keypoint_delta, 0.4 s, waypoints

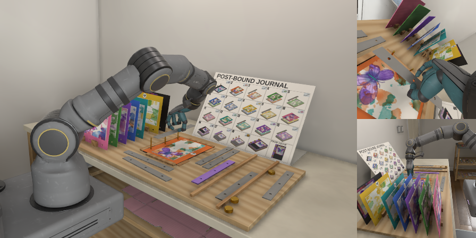R 9 347 1037, 1 100 -4, -74 3 67, 8, tips 14 24 91, 16 55 92, 4 34 54. Base. Camera 1254, 1 28 96, 100 -5 0

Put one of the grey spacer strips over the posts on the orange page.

R484506506491500506503499496t503520489i502483489m500500500 B500500500
